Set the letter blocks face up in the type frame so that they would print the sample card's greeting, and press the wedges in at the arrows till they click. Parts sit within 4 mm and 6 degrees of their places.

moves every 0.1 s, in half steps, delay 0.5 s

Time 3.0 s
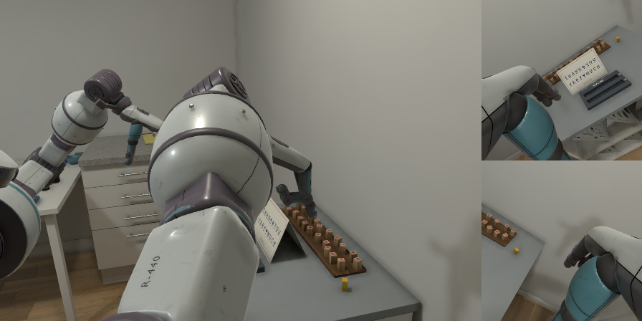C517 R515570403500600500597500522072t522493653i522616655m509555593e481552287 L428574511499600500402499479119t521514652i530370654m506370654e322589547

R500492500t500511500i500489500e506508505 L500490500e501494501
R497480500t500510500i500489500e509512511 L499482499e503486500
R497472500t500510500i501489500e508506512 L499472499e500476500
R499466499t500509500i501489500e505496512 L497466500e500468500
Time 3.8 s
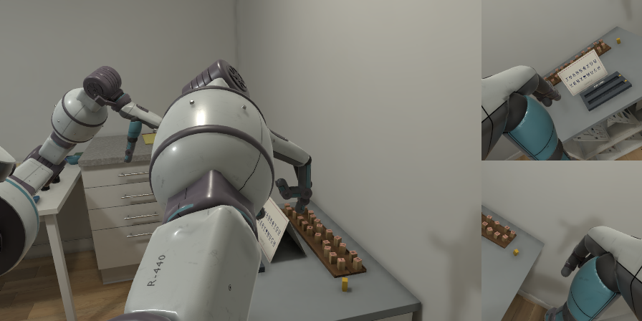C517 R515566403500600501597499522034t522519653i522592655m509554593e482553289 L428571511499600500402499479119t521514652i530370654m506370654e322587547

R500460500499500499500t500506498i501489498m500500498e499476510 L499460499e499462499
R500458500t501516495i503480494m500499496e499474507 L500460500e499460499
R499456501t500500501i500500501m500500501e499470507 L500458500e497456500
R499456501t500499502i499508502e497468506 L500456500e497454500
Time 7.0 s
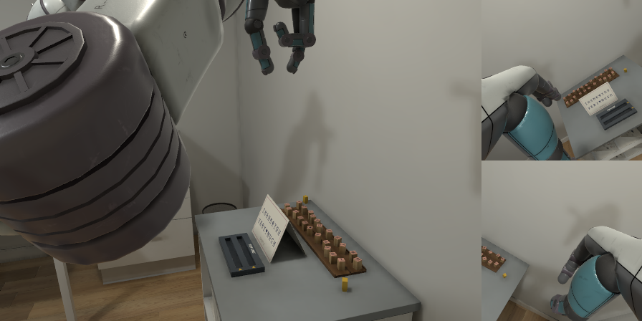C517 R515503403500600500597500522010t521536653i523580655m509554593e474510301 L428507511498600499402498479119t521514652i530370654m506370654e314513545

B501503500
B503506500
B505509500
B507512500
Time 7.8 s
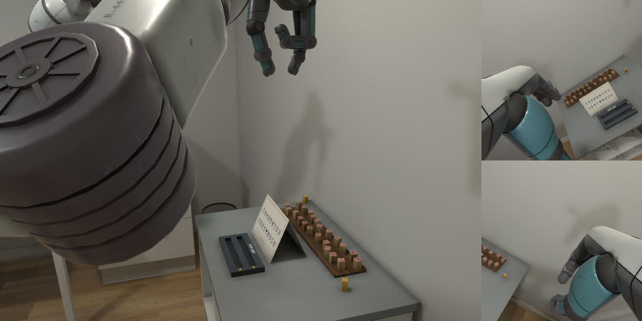C517 R516502405500600500597500522010t521536653i523580655m509554593e475510304 L429506513499600500402499479119t521514652i530370654m506370654e314513547

B513526500
B514528500
B516530500
B517532500
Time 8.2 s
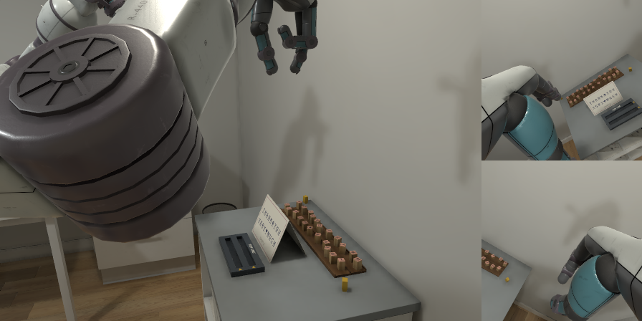C517 R518502413500600500597500522010t521536653i523580655m509554593e477510312 L431506521499600500402499479119t521514652i530370654m506370654e317513555

B518534500
B518535501
B519537501
B520538500
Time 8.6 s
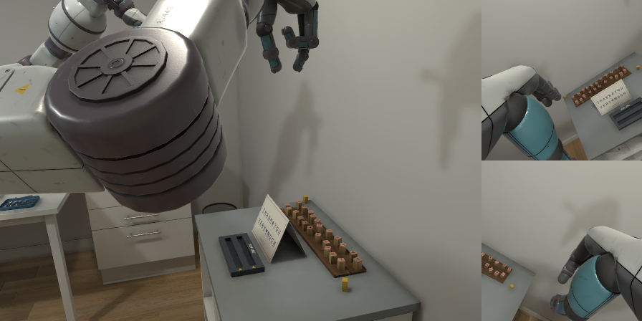C517 R521502424500600500597500522010t521536653i523580655m509554593e479510321 L434506532499600500402499479119t521514652i530370654m506370654e319513564

B521540500
B521540500
B521541500
B521541500
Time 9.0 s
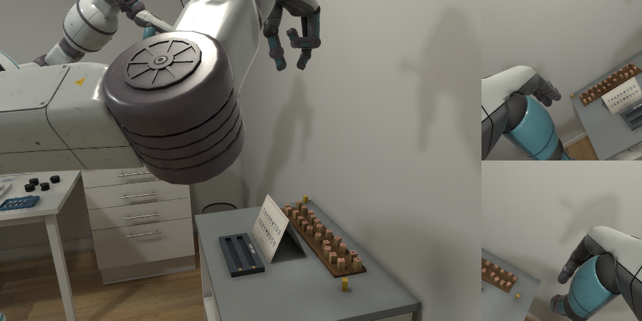C517 R526502442500600500597500523010t521536653i523580655m509554593e484510340 L438506550499600500402499479119t521514652i530370654m506370654e324513583

B522541500
B522541500
B521541500
B521541500
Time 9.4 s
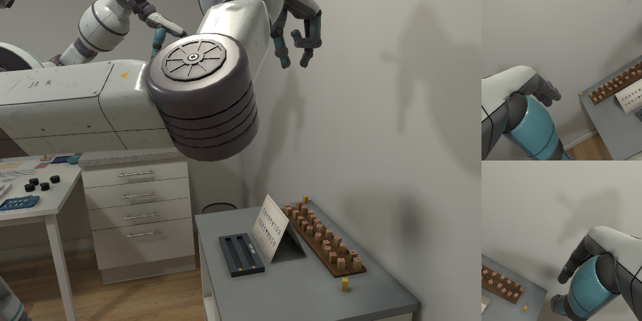C517 R531502461500600500597500523010t521536653i523580655m509554593e489510359 L443506569499600500402499479119t521514652i530370654m506370654e329513602

B521540500
B520539500
B519537501
B518536501
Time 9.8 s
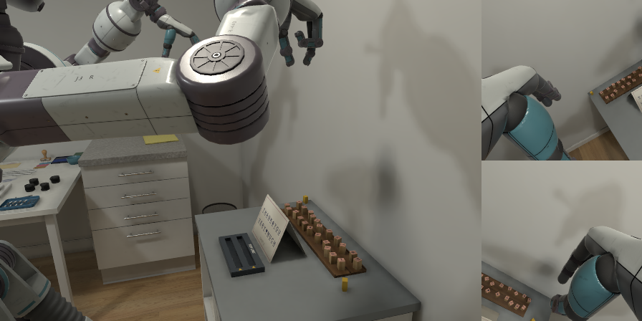C517 R536502479500600500597500523010t521536653i523580655m509554593e494510378 L448506587499600500402499479119t521514652i530370654m506370654e334513621

B518534500
B517532500
B516531500
B515529500
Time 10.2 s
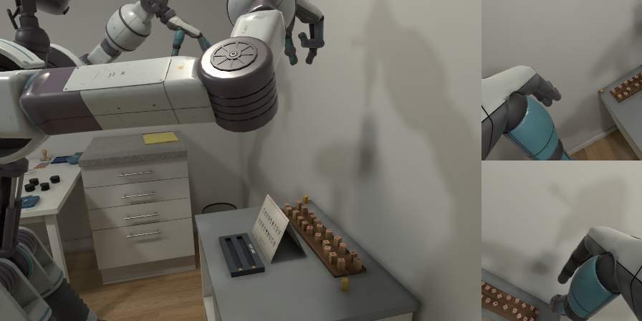C517 R540502496500600500597500523010t521536653i523580655m509554593e498510391 L452506604499600500402499479119t521514652i530370654m506370654e337513634

B514526500
B513523500
B511521500
B509519500
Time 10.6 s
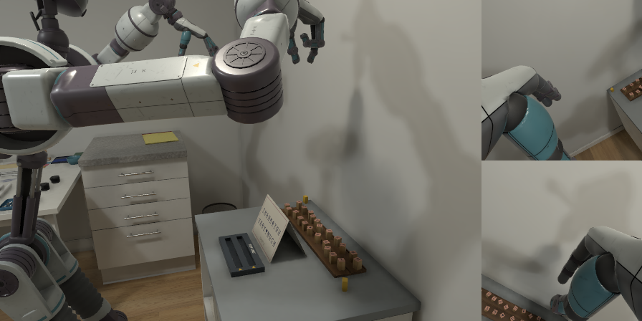C517 R544502513500600500597500523010t521536653i523580655m509554593e503510411 L457506621499600500402499478119t521514652i530370654m506370654e342513653

B508516500
R499498499 B507513500
B505510500
B503507500
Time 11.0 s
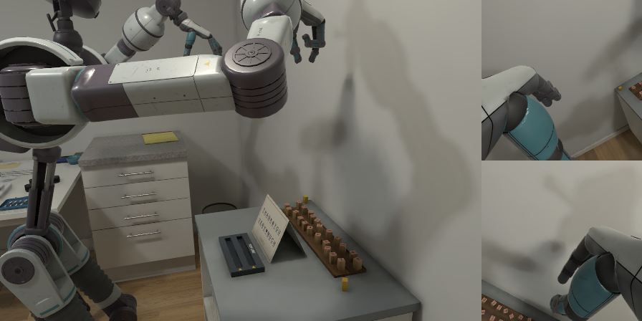C517 R547502524500600500597500523010t521536653i523580655m509554593e506510422 L460506632499600499402499479119t521514652i530370654m506370654e345513665

B502504500
hold
hold
hold
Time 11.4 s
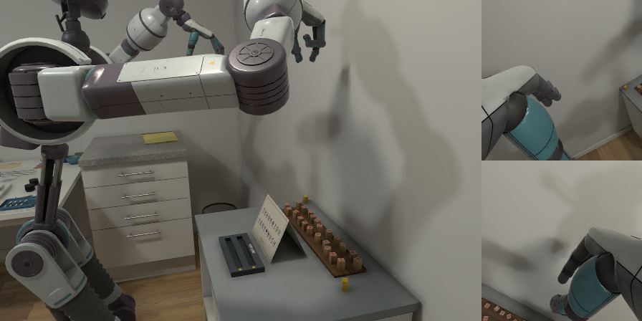C517 R549501530500600500597500523010t521536653i523580655m509554593e507510427 L461506638499600499402499479119t521514652i530370654m506370654e347513670

hold
hold
E499500
E483505
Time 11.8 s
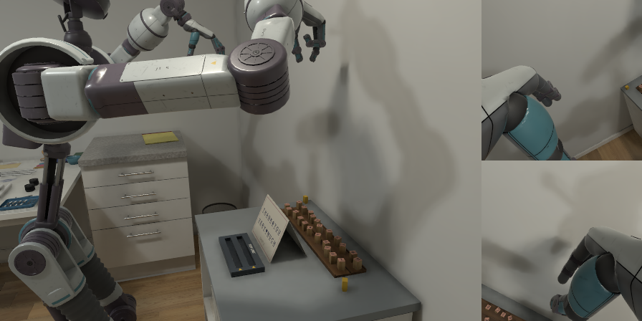C517 R549501531500600500597500523010t521536653i523580655m509554593e508510429 L461506639499600500402499479119t521514652i530370654m506370654e347513672

E455515
E424525
E404532
E404531
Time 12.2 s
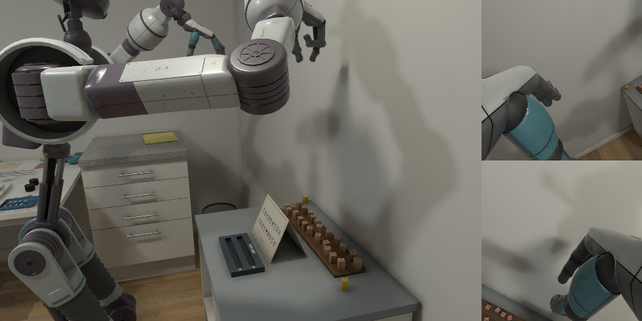C517 R549501531500600500597500523010t521536653i523580655m509554593e508510429 L461506639499600500402499479119t521514652i530370654m506370654e347513672

E426524
hold
hold
hold
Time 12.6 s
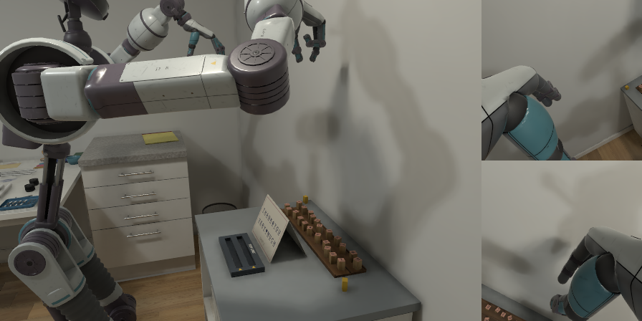C517 R549501531500600500597500523010t521536653i523580655m509554593e508510429 L461506639499600500402499479119t521514652i530370654m506370654e347513672

hold
hold
hold
hold
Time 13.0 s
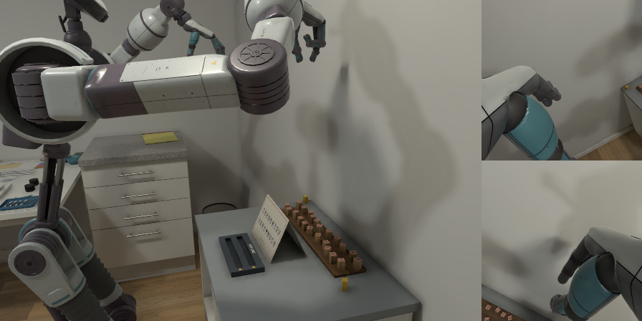C517 R549501531500600500597500523010t521536653i523580655m509554593e508510429 L461506639499600500402499479119t521514652i530370654m506370654e347513672

R501504502
R504524507500502500500
R511562521499506498500e501522502
R519606535499508498500e501536502
R520648546499508498500e501552504
R515682551497508495500e499568506
R500712551497508493500e497578505
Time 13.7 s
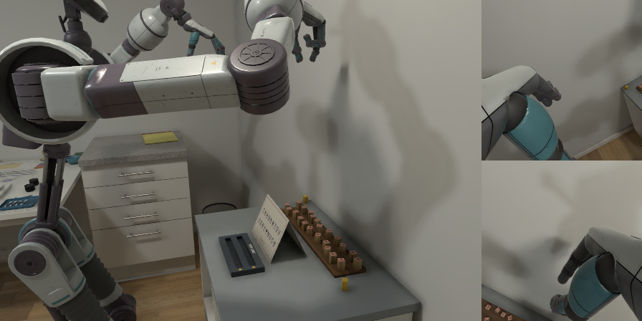C517 R549502531500600500597499523010t521536653i523580655m509554593e508511429 L461506639499600500402499479119t521514652i530370654m506370654e347513672

R482728549e493582503
R465738543501502496500e490586500
R449730535503498497500e486582499
R434714526504496499500e484578496
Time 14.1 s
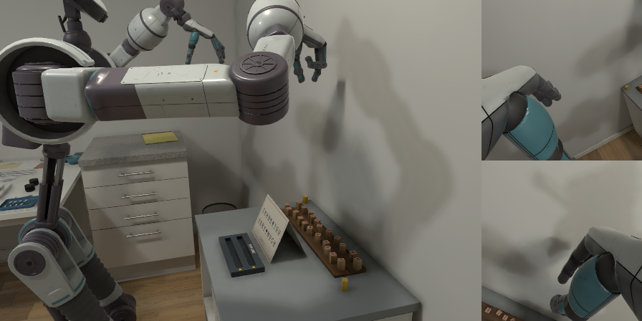C517 R553526539502600499599498517010t521536653i523580655m509554593e508521431 L461506639499600500402499478119t521514652i530370654m506370654e347513672

R428684516506494501500e485568494
R434648509503494503500e487554495
R448602504503494503500e489538495
R469556503e493520496
